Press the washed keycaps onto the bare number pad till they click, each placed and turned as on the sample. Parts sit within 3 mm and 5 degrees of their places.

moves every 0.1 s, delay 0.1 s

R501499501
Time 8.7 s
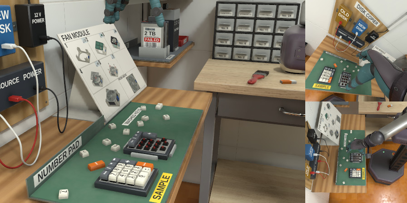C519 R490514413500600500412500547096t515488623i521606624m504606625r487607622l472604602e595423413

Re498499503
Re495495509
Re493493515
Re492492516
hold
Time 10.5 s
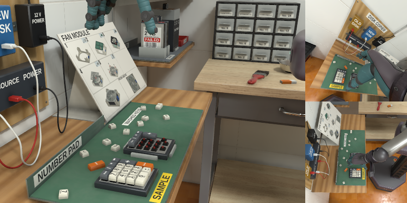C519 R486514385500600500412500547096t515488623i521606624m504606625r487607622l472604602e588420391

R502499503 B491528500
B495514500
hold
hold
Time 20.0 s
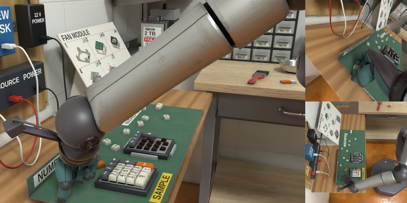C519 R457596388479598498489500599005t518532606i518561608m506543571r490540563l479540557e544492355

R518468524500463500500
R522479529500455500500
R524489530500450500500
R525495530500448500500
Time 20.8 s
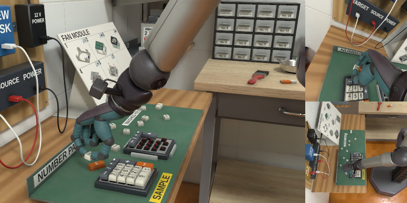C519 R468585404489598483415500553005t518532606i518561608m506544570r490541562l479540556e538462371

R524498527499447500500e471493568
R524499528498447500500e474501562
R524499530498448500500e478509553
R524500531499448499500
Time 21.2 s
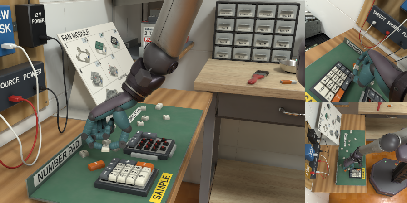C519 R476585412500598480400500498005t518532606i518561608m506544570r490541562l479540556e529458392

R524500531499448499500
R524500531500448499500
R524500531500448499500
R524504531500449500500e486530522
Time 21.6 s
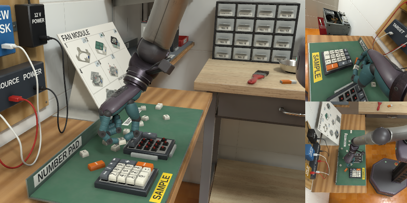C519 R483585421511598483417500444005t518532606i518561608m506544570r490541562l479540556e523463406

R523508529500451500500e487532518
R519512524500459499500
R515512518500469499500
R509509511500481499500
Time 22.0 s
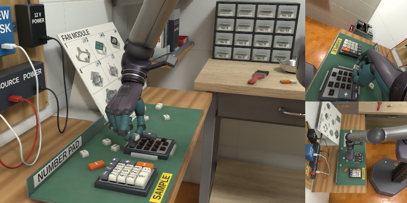C519 R491587430518598491457500410005t518532606i518561608m506544570r490541562l479540556e520471412

hold
hold
hold
hold
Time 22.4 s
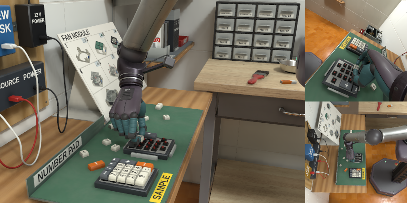C519 R493589433521598494473500404005t518532606i518561608m506544570r490541562l479540556e518475413

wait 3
R502502500
R502505500
R502508500
R501508501500499501500
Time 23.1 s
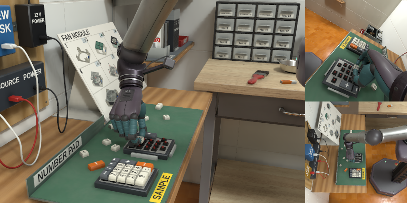C519 R493590433521598494473500404005t518532606i518561608m506544570r490541562l479540556e518476413

Rt500501500i500499500
Rt500499500i500501500
R502501500500500500500t500496501i500503500
Rt500495501i500504499
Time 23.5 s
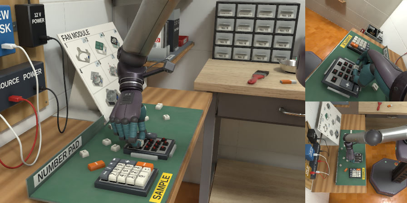C519 R493592433520598495474500404006t518531606i518561608m506544570r490541562l479540556e518477414

Rt500497500i499504500
Rm500500502r500500502l500500501
Rt500501499m500500503l500500502
Rm500500504
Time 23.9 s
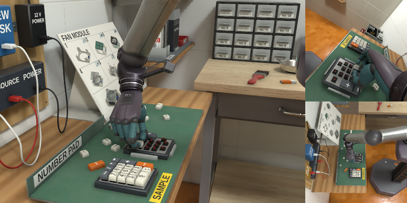C519 R493592433520598495473500404012t518528607i517566608m506544571r490541563l478540557e518478414

Rm500500502r500500502
Ri500500499m500500502l500500501
hold
Rr500499501
hold
Rl501499501
R501498500r500500501
R501493500
R501489502501500502500
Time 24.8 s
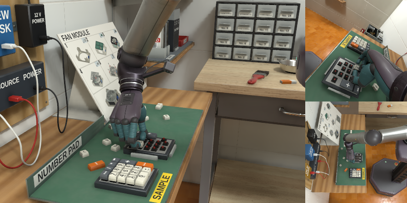C519 R493592433520598495473500404012t518528606i517566608m506544574r490540566l479539560e518478414

R501489509510499510500
R502493516519499517500
R502498516519499516500
R503503512
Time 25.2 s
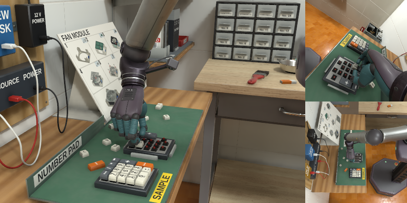C519 R493590435513599502474506404012t518528606i517566608m506544574r490540566l479539560e519472411

R503511508
R502516506
R503515505
Ri499503504
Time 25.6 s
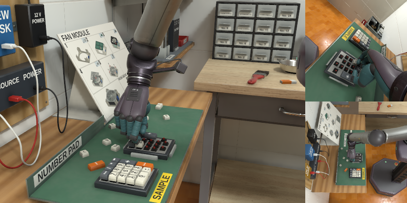C519 R493591439504599513473513405010t518528606i518563604m506544574r490540566l479539560e520470408

Ri499504506
Ri498505507
Ri498506508
Ri498507509
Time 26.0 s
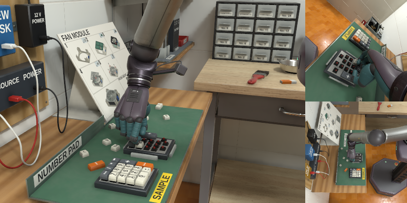C519 R492592439503599512473512404009t518529606i518562603m506544574r490540566l479539560e520471409

R503509503t500498500i498510509
R503500501i497511510
R501491501502499499500i497512510
R497487509499497498500i497512509
R490487520496495495500i498511506
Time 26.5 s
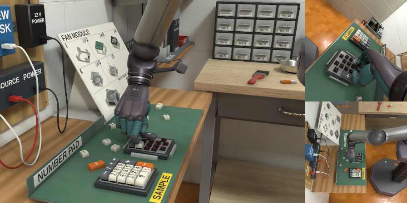C519 R493590439504599512473513404013t517527606i518565608m506544574r490540566l479539560e520470409

R482490539492492492500
R476493556489489488500i501498497
R476501560489488487500i502493494
R480514553490489488500
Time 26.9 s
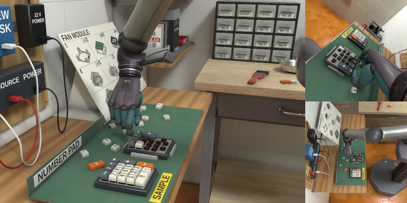C519 R488587448510599506481508402018t518526606i516575613m506544574r490540566l479539560e518475418

R488525537494492492500i501496497
R494530520i500498499
R499526508499498499500
hold
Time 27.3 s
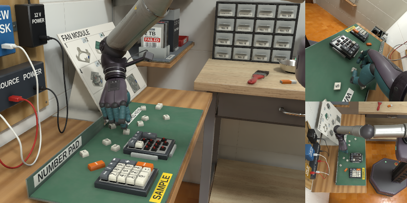C519 R482593462521598499492501400014t517527606i517568608m506544574r490540566l479539560e518493436

hold
R501502500
hold
hold
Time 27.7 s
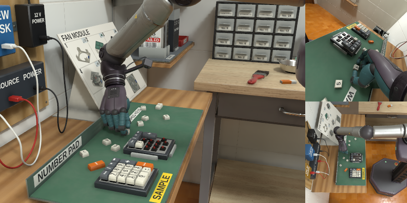C519 R482597463521598499492500400014t517527606i517568608m506544574r490540566l479539560e518497438

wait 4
R501499499
R501499498500499500500t500504500i500495500
hold
Ri501495500
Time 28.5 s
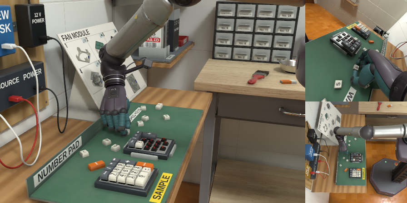C519 R482597462521598499493500400011t517528606i517565608m506544574r490540566l479539560e518497437

R502500500t500502500i501495500
Rt500502500i501495500
Rt500502500i500495500
Rt500501500i500499499
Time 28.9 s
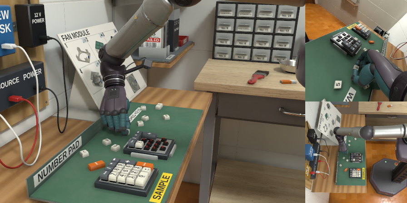C519 R482597462521598499493500400006t517531606i518560608m506544574r490540566l479539560e518497437

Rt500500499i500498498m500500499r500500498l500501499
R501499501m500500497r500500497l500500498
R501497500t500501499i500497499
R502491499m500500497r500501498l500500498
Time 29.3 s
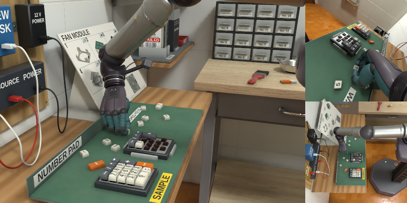C519 R482597462521598499493500400006t518531606i518560608m506544572r490540564l479539559e518497437

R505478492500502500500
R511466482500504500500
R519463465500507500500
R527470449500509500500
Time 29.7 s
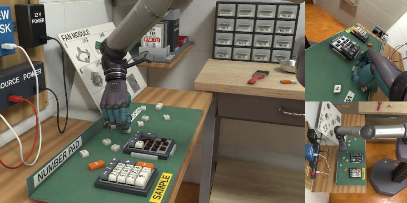C519 R484591459521598498491500400004t518532606i518558608m506544570r490541563l479539557e517491434

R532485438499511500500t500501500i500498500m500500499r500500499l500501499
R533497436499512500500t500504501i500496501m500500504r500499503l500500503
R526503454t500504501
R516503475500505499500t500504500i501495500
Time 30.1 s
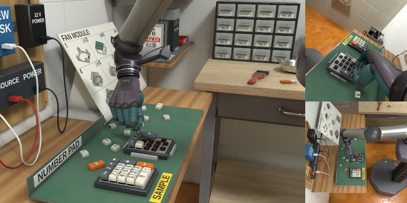C519 R493586440520598496479500402001t518534606i519556608m506543572r490540564l478539558e518476419

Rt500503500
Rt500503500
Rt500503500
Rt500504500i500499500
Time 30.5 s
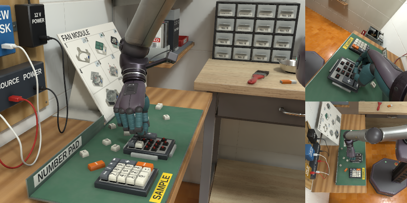C519 R495587436521598495476500403000t518538607i519552608m506544574r490540566l478539560e519474415

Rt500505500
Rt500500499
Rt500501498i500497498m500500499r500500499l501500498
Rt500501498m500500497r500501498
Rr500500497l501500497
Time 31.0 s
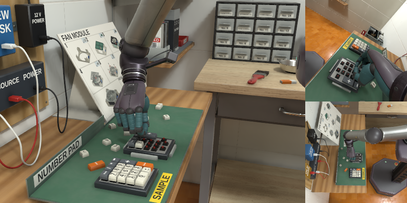C519 R495587436521598495476500403000t517539606i519551608m506544573r490540565l479539559e519474415

Rm500500497r500500498
Rr500500498
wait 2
R498501508500498500500t501500500i500501500
R492503518500494500500t500495500i499507500m500500502r500500502l500500501
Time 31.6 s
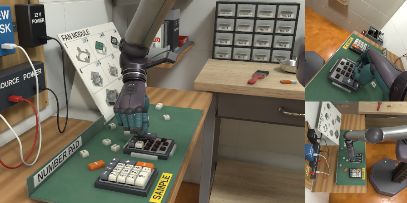C519 R495587436521598495477500403000t517539606i519551607m507544570r490540562l479539557e519474415

R481505538500488501500t500490501i498513500l500500502
R472506557500481501500t500490500i499513500m500500502
R470511562500480501500i499508500m500500502r500500502l500500502
R475517554500483500500t500497500
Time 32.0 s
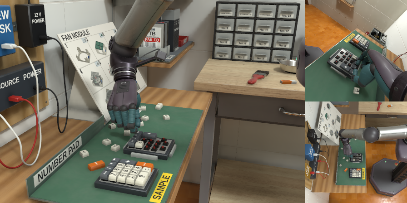C519 R489588448521598498490500401009t517530606i518564608m507544572r491540564l479539558e517480421

R484523536500488500500m500500502
R492525518
R497520507
R500512502
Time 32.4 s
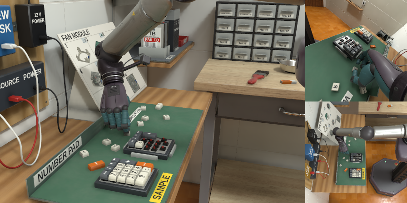C519 R483595460521598500503500400011t518529606i518565608m507544574r491540566l479539559e517494434

hold
hold
hold
hold
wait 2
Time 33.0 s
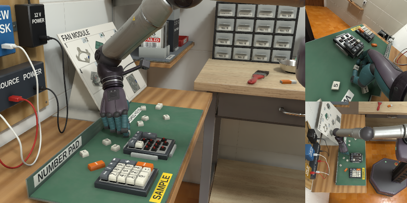C519 R483597460521598501503500400011t518529606i518565608m507544574r491540566l479539559e517497436

Rt500505500i500495500
hold
hold
Ri501495500
Rt500499499i500498499
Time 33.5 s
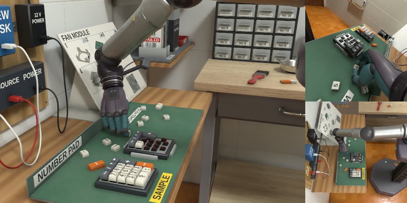C519 R483597460521598501503500400005t518532607i518562608m507544574r491540566l479539559e517497436

Rm500500498r499500498l500500498
R501498500m500500497
R501495500t500502499i500498499r500500497l500500497
R504485496500501500500i500498500m500500497r500501498
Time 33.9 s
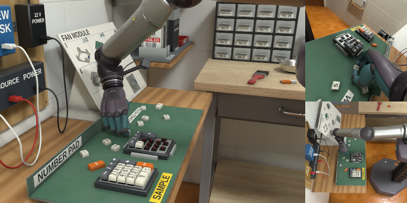C519 R483597460521598501503500400006t517531606i518560607m507544573r490540564l479539558e517497436

R508472489500504500500
R514464475500507500500
R522466459500512500500
R528477446500515500500
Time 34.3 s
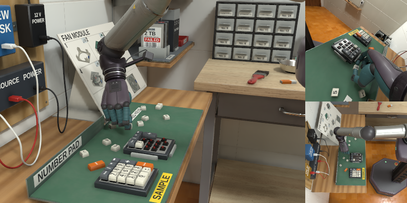C519 R485589456521598500499500400005t518532606i518561608m507544570r490541562l478539556e517490431

R533492439500518500500
R531503443500517500500
R526509455500514500500
R518509470500509500500
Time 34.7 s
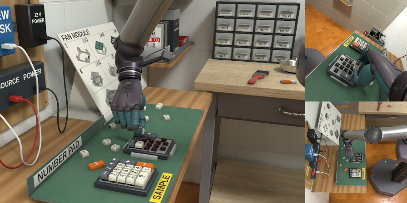C519 R494587437520598496480500402005t518532606i518561608m507544570r490541562l478539556e518475417

R511506484
hold
hold
hold
